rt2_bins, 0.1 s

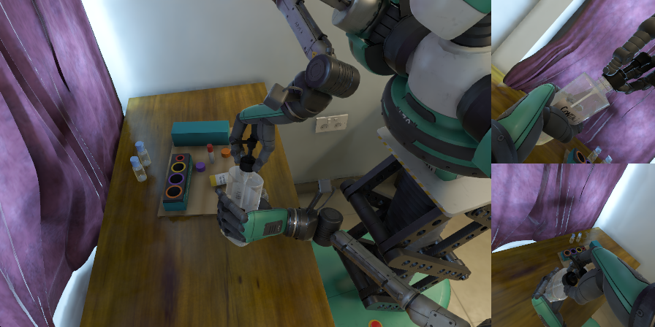R 450 -6 1060, 31 18 -93, 49 -87 0, 23, tips 14 25 124, 24 62 125, 7 63 125, -10 43 56, -22 42 51. L 505 -15 959, 58 -82 1, -77 -55 -31, 11, tips 17 -23 123, 29 -55 126, 6 -43 124, -12 -48 122, -27 -63 109. Base. Camera 548 428 1508, -15 -68 -72, -96 27 -6

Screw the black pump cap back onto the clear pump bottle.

0 128 127 129 131 129 120 235 128 128 128 128 128 128 128 128 128 128 128 128 128 128 128 129 128 128 126 128 130 255 128 128 128 128 128 128 128 128 128 128 128 128 128 128 128 128 128 128
